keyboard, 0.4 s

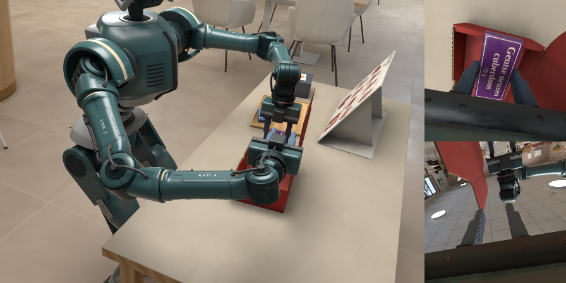R 200 477 823, 33 0 94, -94 1 33, 35. L 237 626 1061, 0 100 0, 95 0 -32, 51. Base. Camera 746, 4 52 85, 100 -7 0

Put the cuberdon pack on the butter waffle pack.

L> a21 f52 s59 x10
